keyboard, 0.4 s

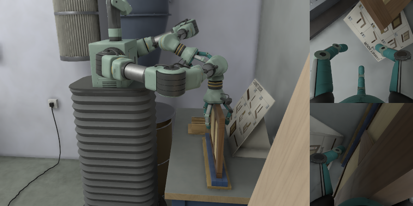R 245 418 1021, 2 100 -1, -99 2 12, 88, tips 0 -52 147, 45 26 147, -45 26 147. L 258 219 1219, 83 50 -24, -45 86 25, 76, tips 0 46 146, 39 -23 146, -40 -23 146. Base. Camera 600, -1 31 95, 100 2 0

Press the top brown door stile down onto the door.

R> a1 f11 w1 x1
